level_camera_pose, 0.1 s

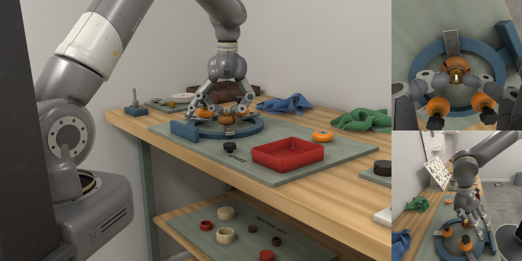R 72 313 1229, -5 100 0, -99 -5 12, 18, tips 0 -23 158, 30 107 170, 0 18 160, -30 107 170. Base. Camera 390, -2 28 96, 100 6 0
R518578557495600500401495512018t500500500i500500500m500500500r500500500 B500500500

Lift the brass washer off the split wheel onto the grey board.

R518578557495600500401495512003t500501499i500499500m500497498r500499501
